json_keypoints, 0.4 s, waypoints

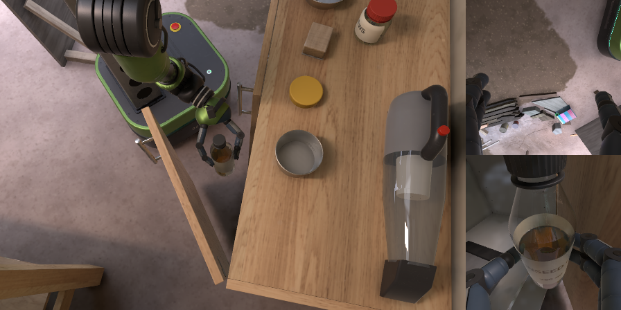R -55 -587 639, -32 -87 -37, -94 34 1, 46, tips 0 -30 144, 12 33 146, -12 34 146. L 599 220 661, 0 0 -100, -100 0 0, 126, tips 0 75 145, 12 -74 147, -12 -74 147. Camera -167 -829 1460, 16 27 -95, 83 -56 -2
{"right": {"points": [-16.2, -482.0, 682.9, -23.8, -598.2, 638.8, -86.0, -575.4, 639.2], "thumb": [0.0, -30.1, 144.3], "index": [11.5, 32.7, 146.3], "middle": [-11.5, 33.9, 146.3]}, "left": {"points": [599.6, 219.8, 781.2, 526.4, 220.1, 661.3, 672.5, 220.1, 661.1], "thumb": [0.0, 75.2, 145.4], "index": [11.5, -74.1, 146.5], "middle": [-11.5, -74.1, 146.5]}}

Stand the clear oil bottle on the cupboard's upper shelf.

{"right": {"points": [-15.9, -481.5, 638.4, -30.6, -595.1, 594.3, -78.8, -577.4, 594.6], "thumb": [0.0, 0.4, 132.8], "index": [11.5, 4.5, 138.0], "middle": [-11.5, 3.9, 136.8]}, "left": {"points": [599.4, 220.0, 735.7, 526.2, 220.1, 615.8, 672.3, 220.1, 615.6]}}
